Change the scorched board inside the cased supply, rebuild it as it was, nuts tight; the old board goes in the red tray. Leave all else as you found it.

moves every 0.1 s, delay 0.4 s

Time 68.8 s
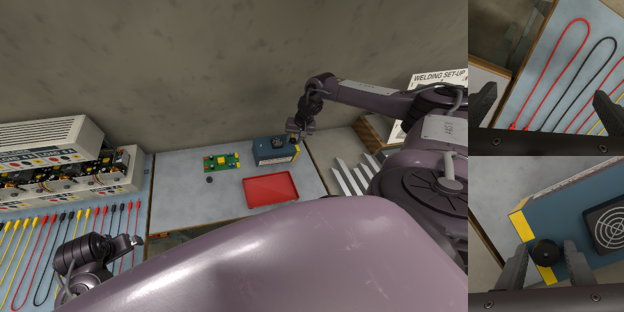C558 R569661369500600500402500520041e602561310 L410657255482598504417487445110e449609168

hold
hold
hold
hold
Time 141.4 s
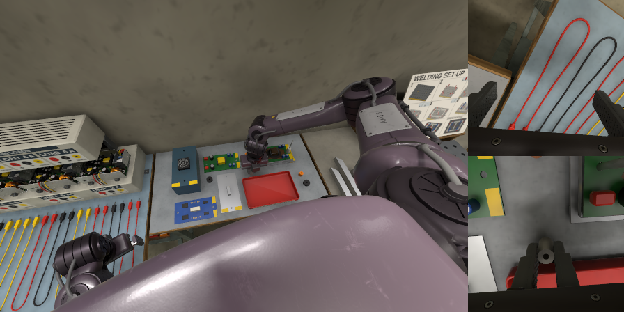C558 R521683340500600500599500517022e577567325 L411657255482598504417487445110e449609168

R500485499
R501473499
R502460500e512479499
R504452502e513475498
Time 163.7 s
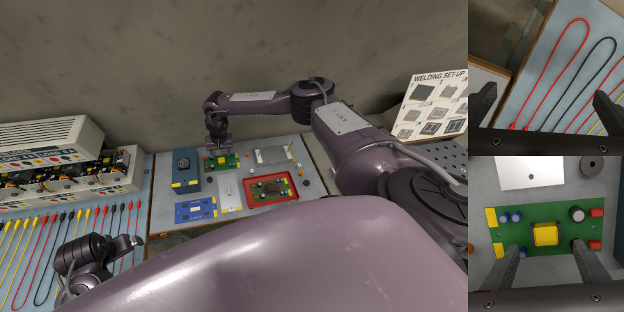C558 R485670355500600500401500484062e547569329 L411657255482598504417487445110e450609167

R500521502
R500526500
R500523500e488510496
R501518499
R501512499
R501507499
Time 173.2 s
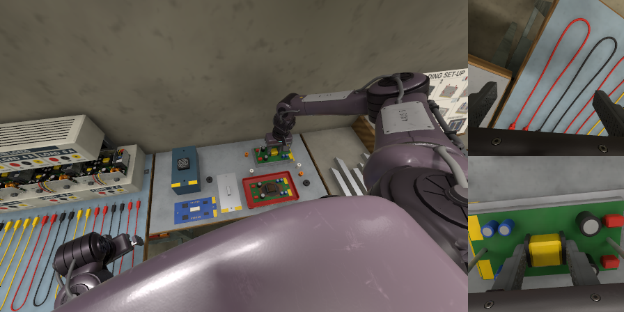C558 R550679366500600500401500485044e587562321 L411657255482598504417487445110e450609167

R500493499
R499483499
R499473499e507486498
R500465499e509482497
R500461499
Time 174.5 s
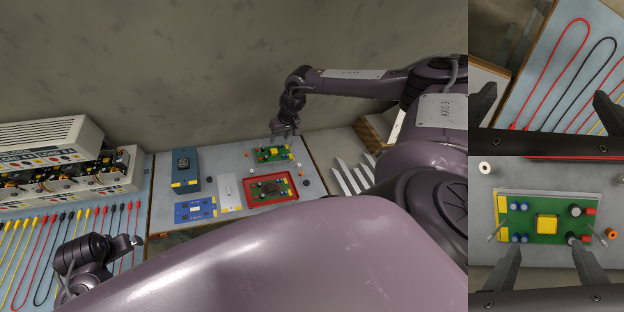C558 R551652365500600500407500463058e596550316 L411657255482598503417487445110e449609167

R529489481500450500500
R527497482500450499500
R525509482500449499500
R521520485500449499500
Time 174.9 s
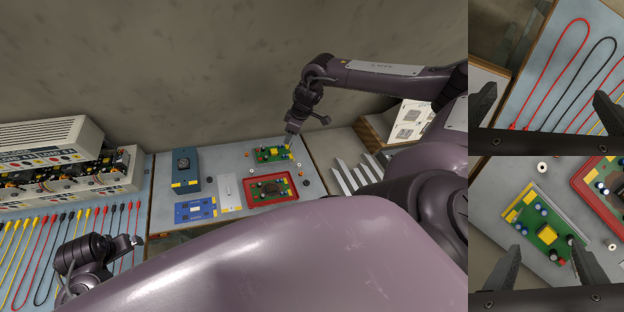C558 R560642359500600500457500410058e606547307 L411657255482598504417487445110e449609167

R515528489500450500500
R510533493500450500500
R506535495500450500500
R504534497500450500500
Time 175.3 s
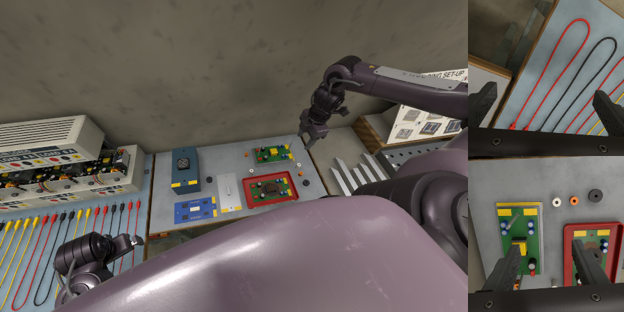C558 R572641352500600500531500405058e614549296 L410657255482598504417487445110e449609168

R502533497501452500500
R501528498501459500500
R501521498500471500500
R499512498500483500500
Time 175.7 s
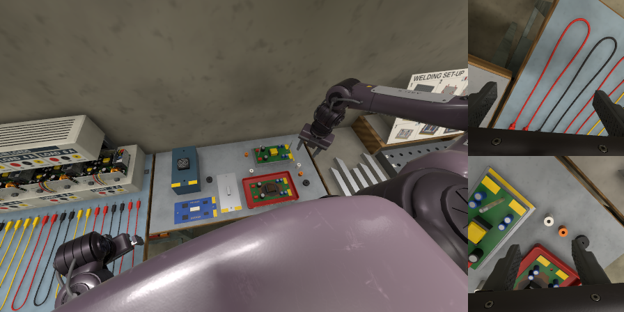C558 R577655349500600500588500453058e614551295 L410657255482598504417487445110e449609168

R499504498501493500500e499504500
hold
hold
hold
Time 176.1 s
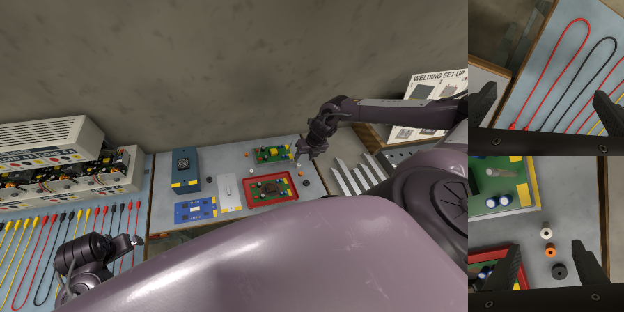C558 R578668348500600499599500511058e611553300 L410657255482598504417487445110e449609168

R500510499500500500477
R500521500
R500525499
R500523499
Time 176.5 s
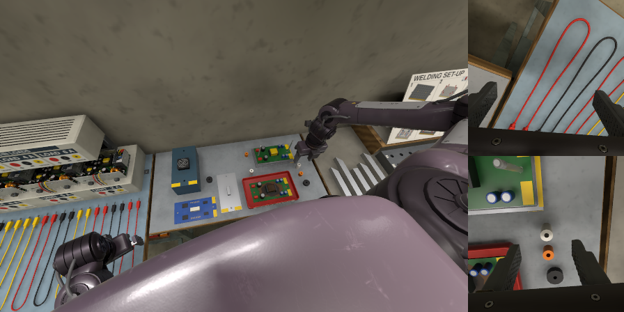C558 R578669348500600500599500517058e611554300 L410657255482598504417487445110e449609168

R500518499
R499512498
R499505498
hold
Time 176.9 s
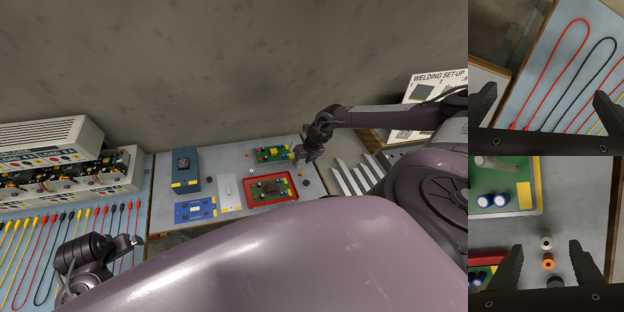C558 R578677348500600500598500517045e608556303 L410657255482598504417487445110e449609168

hold
hold
hold
R500499500
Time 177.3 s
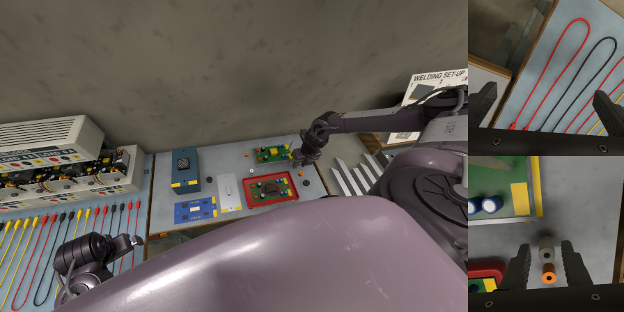C558 R578683348500600500599500517035e606558306 L410657255482598504417487445110e449609168

hold
R500499499
hold
hold
R500499499500500500477
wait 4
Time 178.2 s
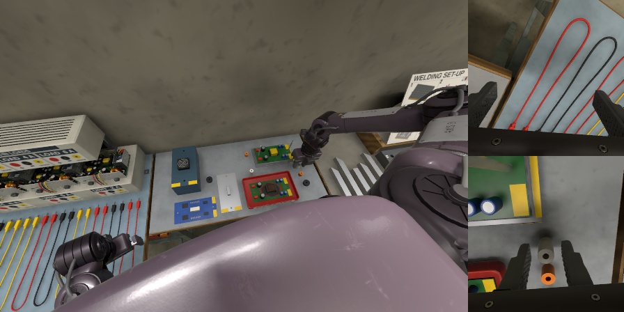C558 R578683348500600500599500517035e606558306 L410657255482598504417487445110e449609168

hold
R499496499
R499490499500500500490
R499478499
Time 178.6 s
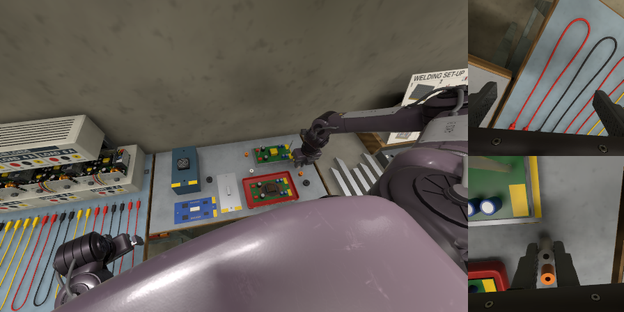C558 R579683348500600500599500517017e606558306 L410657255482598504417487445110e449609168

R499463499
R499451501
R498447502
R496447505
R494447510
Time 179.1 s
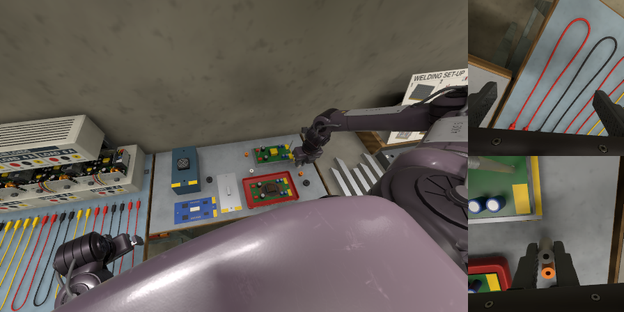C558 R578678348500600500599500517017e608556304 L410657255482598503417487445110e449609167

R491451517
R486456525
R483473531
R482497534e476494532
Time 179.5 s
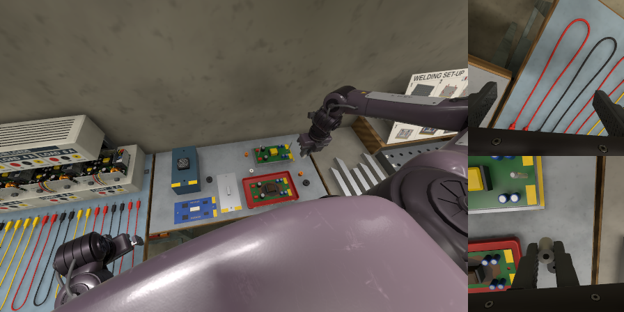C558 R578656350500600500599500517017e614552296 L410657255482598504417487445110e449609168

R485517527e477498529
R492527515e483503518
R498527504
R500519499
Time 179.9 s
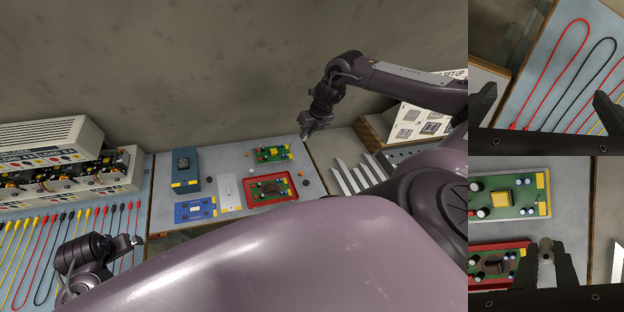C558 R572639361500600500599500517017e610550302 L410657255482598504417487445110e449609168

R500510498
R500504498
R499500499
hold
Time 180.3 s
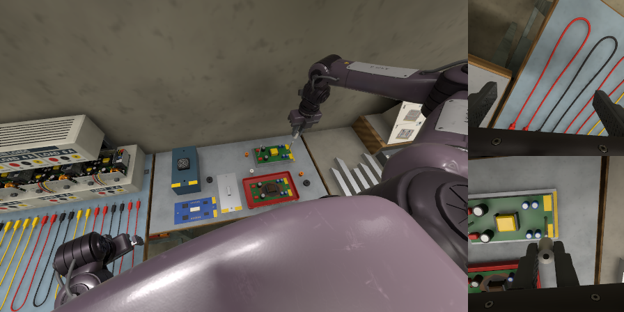C558 R569649368500600499599500517017e603550310 L411657255482598503417487445110e450609167

hold
R500499499
R500501499
R499503499
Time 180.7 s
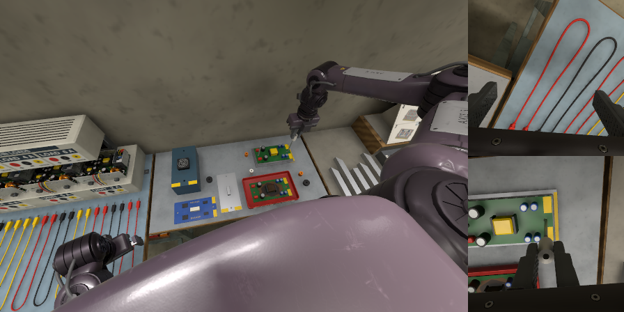C558 R569652369500600500599500517017e602551311 L410657255482598504417487445110e449609168

R499504498
R499504498
R499504499
R499504499
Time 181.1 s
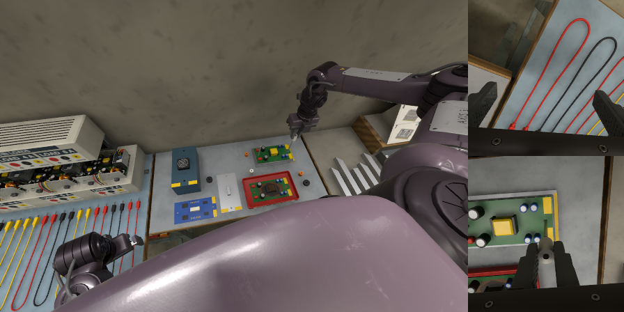C558 R569653369500600500599500517017e602551311 L410657255482598504417487445110e449609168

R500503498
R500503499
R500504499
R499504498
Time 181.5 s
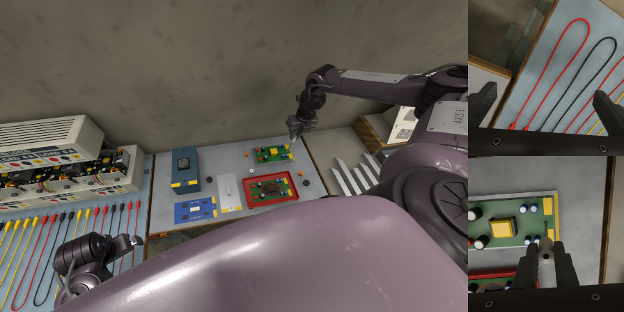C558 R569655369500600500599500517017e602552311 L410657255482598504417487445110e449609167

R499504498
R500502499
R500500499
hold
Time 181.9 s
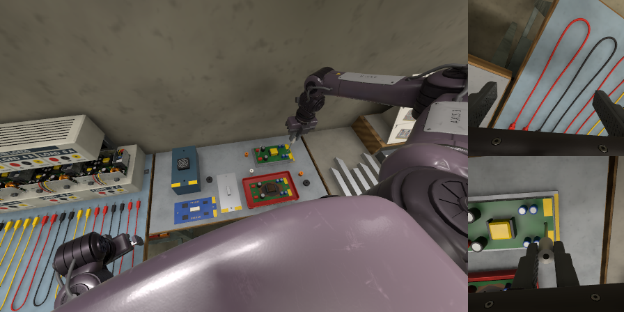C558 R569657369500600500598500517017e601553312 L410657255482598504417487445110e449609167

hold
hold
R500509499
R500520499
R499525499
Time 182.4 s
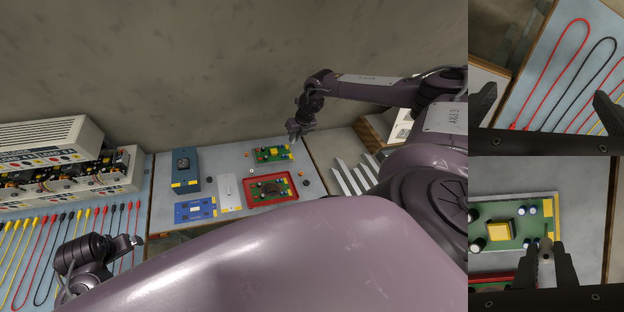C558 R569658369500600500599500517017e601553312 L410657255482598504417487445110e449609167

R499524499
R499523499
R499522499
R500518499
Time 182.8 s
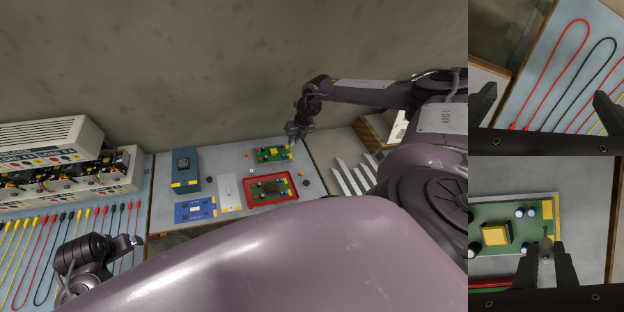C558 R569664369500600500599500517017e599555313 L411657255482598504417487445110e449609168

R500512499
R499505499
hold
hold
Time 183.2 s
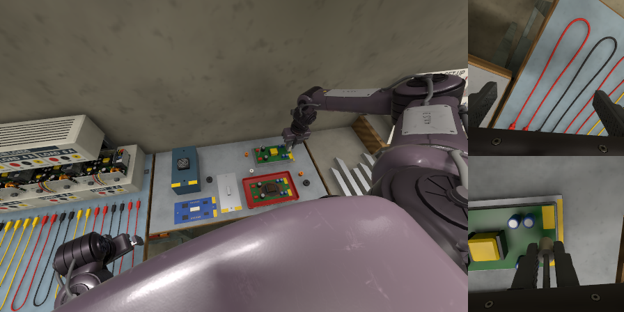C558 R569675369500600500599500517017e596559316 L411657255482598504417487445110e449609167

R500499498500500500518
hold
hold
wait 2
R499499499
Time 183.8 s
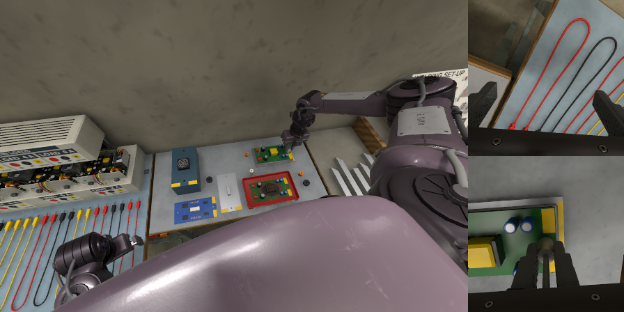C558 R569677369500600500599500517017e594561316 L411657255482598504417487445110e449609167

R499494499
R499485499
R500475499
R500468499
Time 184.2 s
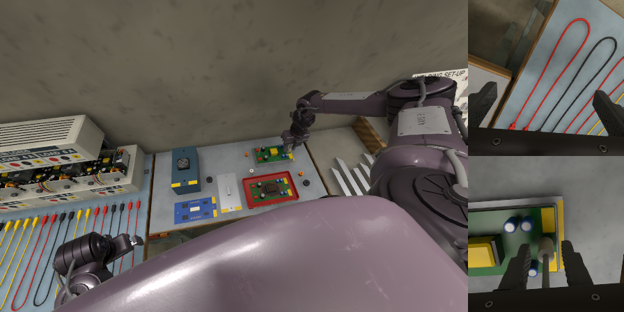C558 R569677368500600500599500517035e594561316 L411657255482598504417487445110e449609167

R500464499e509484494
R499463498
R496460497
R492455494
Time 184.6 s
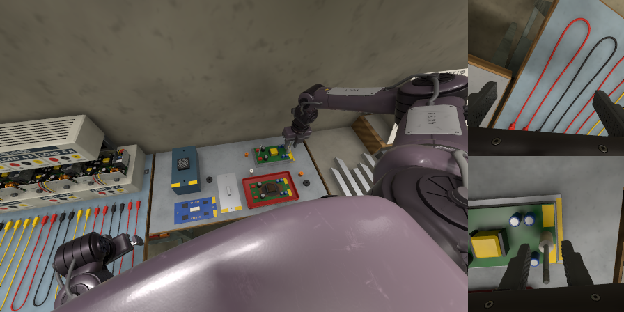C558 R569670369500600500599500517035e597558315 L411657255482598504417487445110e449609167

R483459489
R470472481
R461487475
R457499474
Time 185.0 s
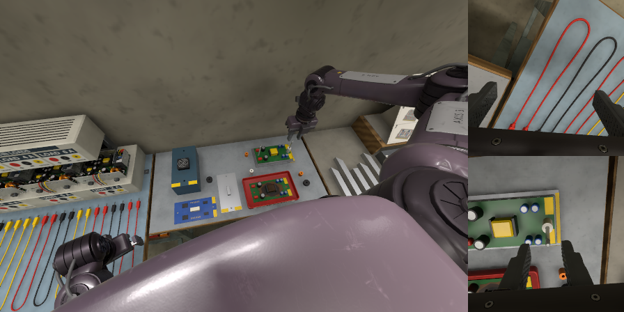C558 R568653368500600500599500517035e601552311 L410657255482598503417487445110e449609167

R456507473500500500500e487500514
R456510473e484501515
R457512473e480503517
R458514473
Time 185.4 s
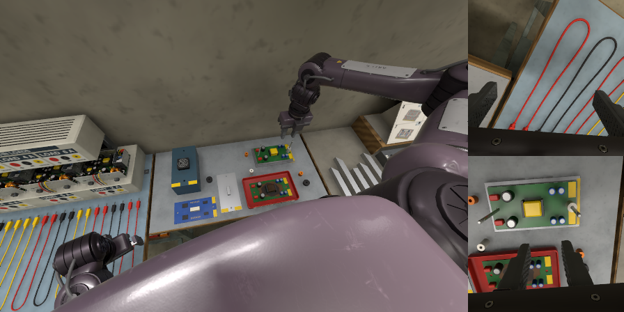C558 R554643360500600500599500517035e603549310 L410657255482598504417487445110e449609168

R460519475
R465527479
R474533483
R485535489
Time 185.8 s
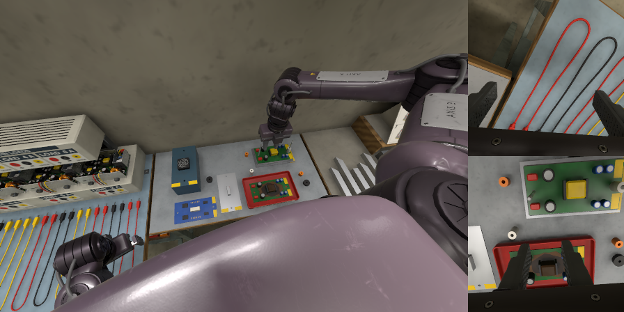C558 R535648349500600500599500517035e596550316 L411657255482598503417487445110e449609168

R493530495
R498522498
R500513498
hold
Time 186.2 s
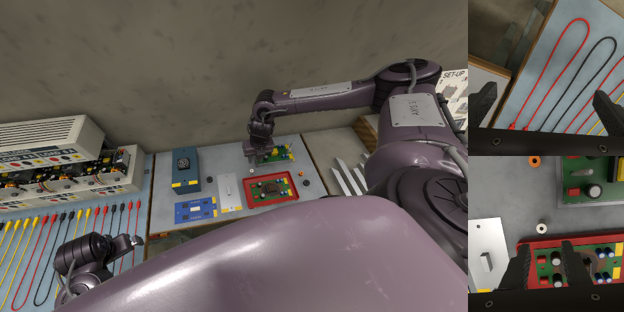C558 R522661341500600500599500517035e586556323 L411657255482598504417487445110e450609168

hold
R500499500
hold
R500505499
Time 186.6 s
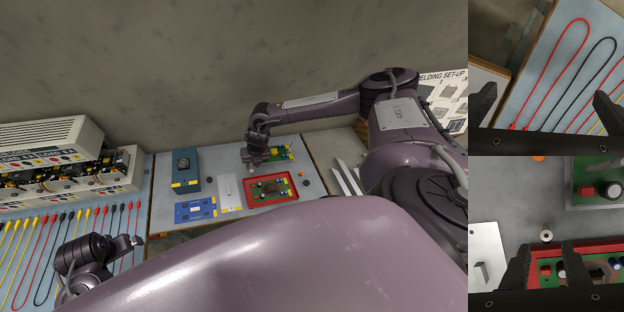C558 R521669340500600500599500517035e582561324 L411657255482598504417487445110e450609167

R501515499
R501523499e490508503
R500524499
R500521499
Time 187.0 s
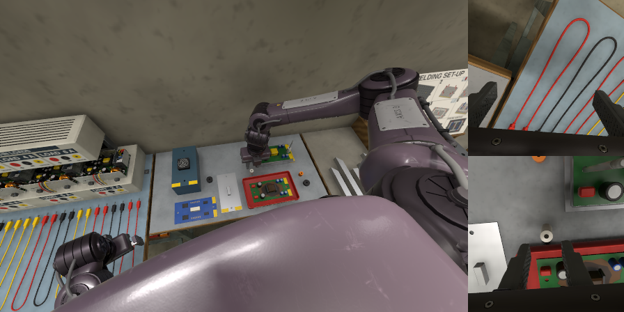C558 R521670340500600500599500517035e582561324 L411657255482598504417487445110e450609168

R499516499
R500509499
hold
hold
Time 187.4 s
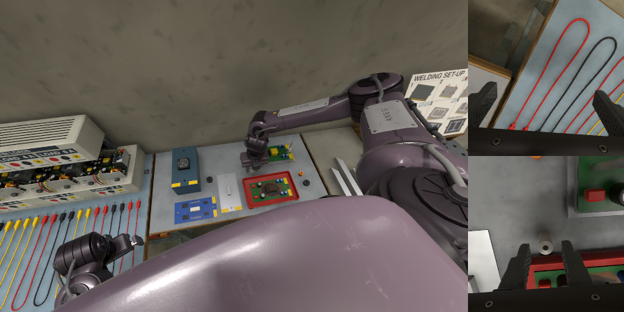C558 R521679340500600500599500517035e579564325 L411657255482598504417487445110e450609167

hold
R500500499500500500476
hold
hold
hold
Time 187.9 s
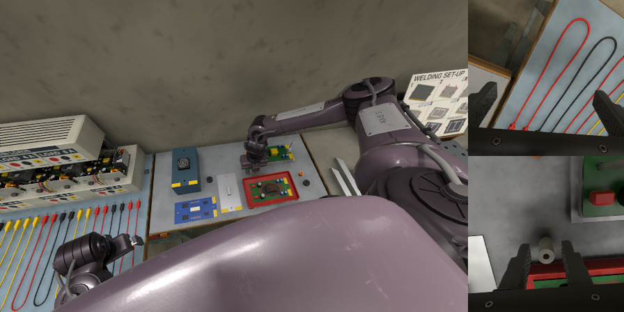C558 R521683340500600500599500517035e577567325 L411657255482598504417487445110e450609167

hold
hold
R500496499
R500490499500500500490
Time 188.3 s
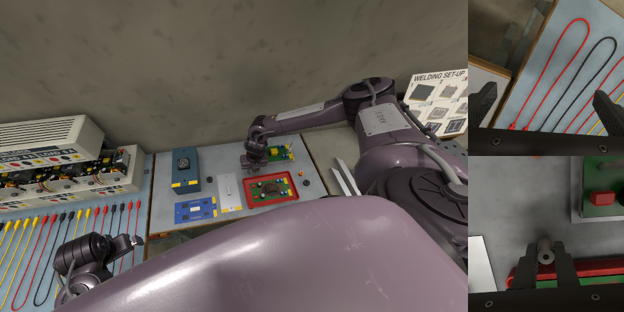C558 R521683340500600500599500517017e577567325 L411657255482598504417487445110e450609167

R500478500
R500464500
R501454501
R502450503
R503450506
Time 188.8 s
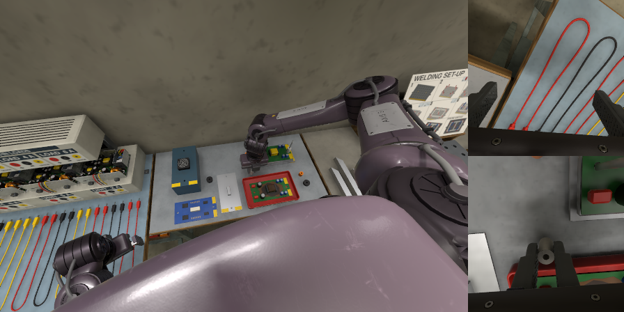C558 R521680340500600500599500517017e578566325 L411657255482598504417487445110e450609167

R505451510e509479497
R508455517e508478497
R512461525
R515476532
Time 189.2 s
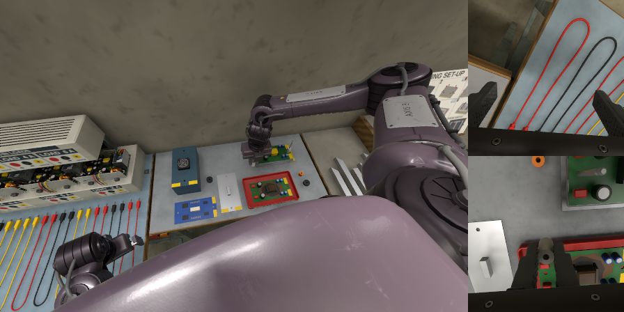C558 R522660342500600500599500517017e584558324 L411657255482598504417487445110e450609168

R517494537
R514511531
R509523518
R504524508
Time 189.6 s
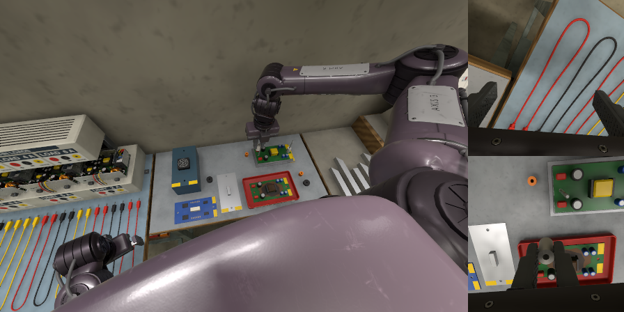C558 R526642351500600500599500517017e589549322 L411657255482598504417487445110e450609168

R501518501
R500509499
R500503498
hold
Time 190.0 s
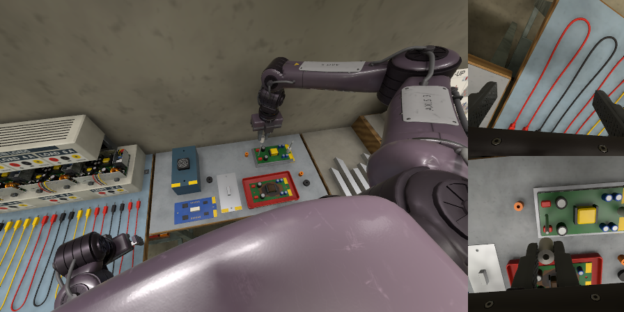C558 R531648362500600499599500517017e587550322 L411657255482598503417487445110e450609167

hold
hold
R499500499
R499502499
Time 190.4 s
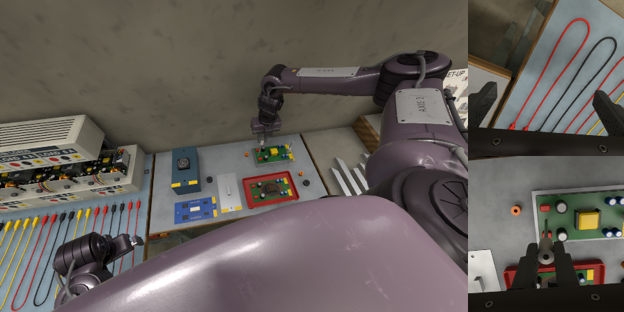C558 R531652363500600500598500517017e586552323 L411657255482598504417487445110e450609167

R500504499
R500504499
R500504499
R500504499
R500504499
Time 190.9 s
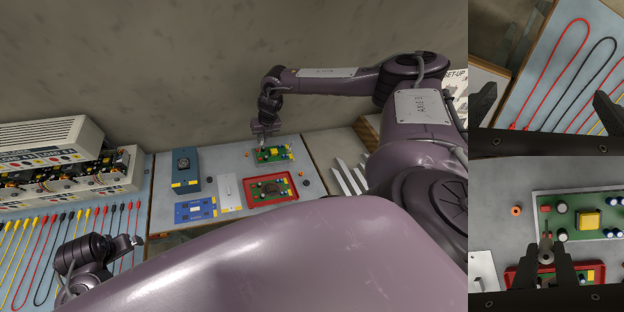C558 R531653363500600500599500517017e585552323 L411657255482598504417487445110e450609167

R499503499
R499504499
R500504499
R500504499
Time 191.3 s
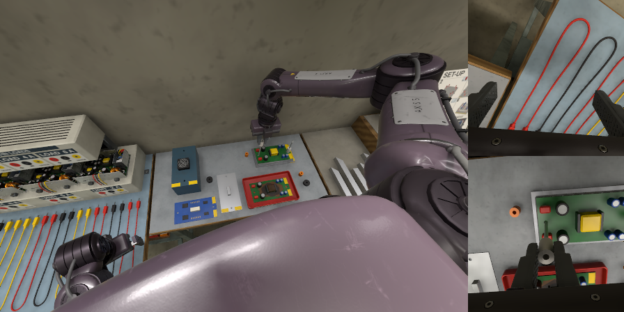C558 R531655363500600500599500517017e585553323 L411657255482598504417487445110e450609167

R500504499
R500503499
hold
hold
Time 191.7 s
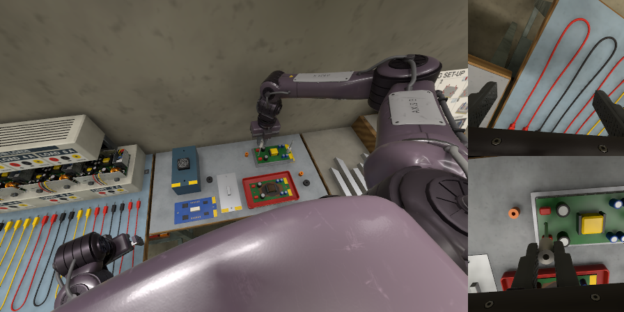C558 R531657363500600500599500517017e584554324 L411657255482598504417487445110e450609167

R500500498
R500498498
hold
hold
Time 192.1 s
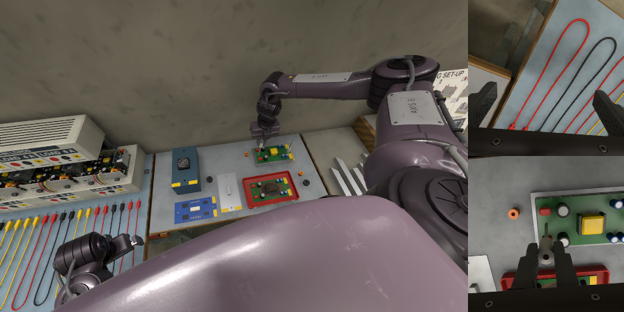C558 R531658363500600500599500517017e584555324 L411657255482598504417487445110e450609168

R500500498
R500501499
R500502499
R499502499
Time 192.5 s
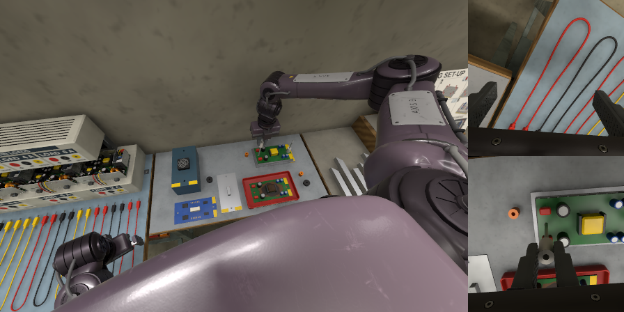C558 R531657363500600500599500517017e584554323 L411657255482598503417487445110e450609167

hold
R500499499
hold
hold
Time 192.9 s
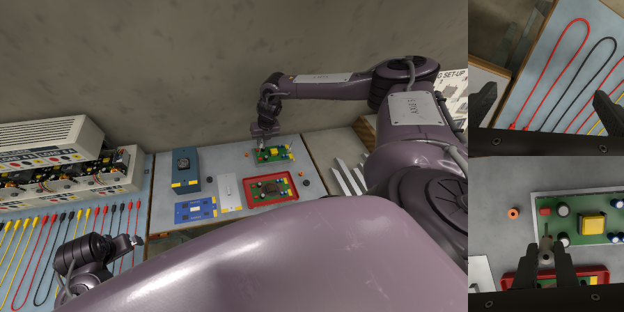C558 R531658363500600500599500517017e584555324 L411657255482598504417487445110e450609167

R500509499
R500520499
R500525498
R500524499
R500524499e489509504
R500523498
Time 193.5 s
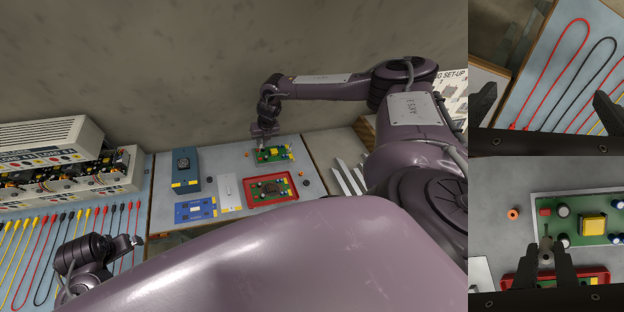C558 R531660363500600500599500517017e584556324 L411657255482598504417487445110e450609168

R499518499
R500512499
R500505499
R500501499
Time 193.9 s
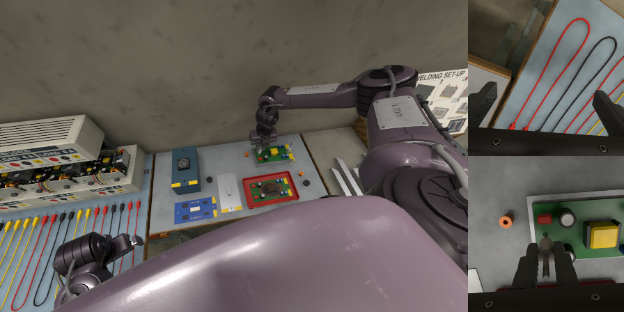C558 R531671363500600499599500517017e580560325 L411657255482598504417487445110e450609167

hold
hold
R500499499500500500540
hold
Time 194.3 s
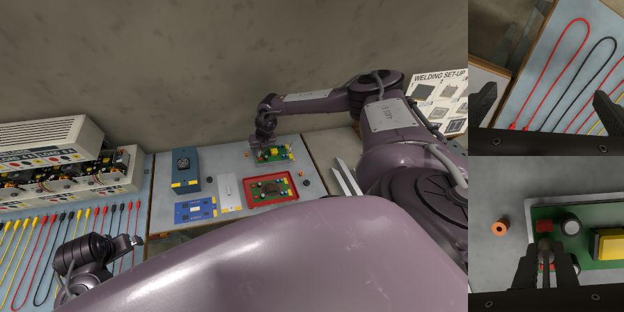C558 R531677363500600500599500517017e578563325 L411657255482598504417487445110e450609167

hold
hold
hold
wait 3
R500494499
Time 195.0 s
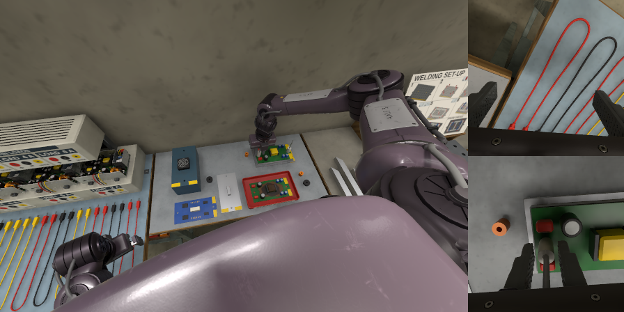C558 R531677363500600500599500517034e578563325 L411657255482598504417487445110e450609167

R500485499
R500476499
R499468498
R500464498
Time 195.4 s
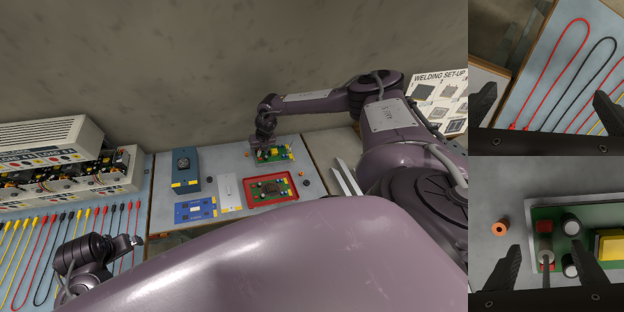C558 R531677363500600500599500517057e578563325 L411657255482598504417487445110e450609167

R500463499
R498460496500507500500
R494455492500519500500
R487461484500527499500e503488499
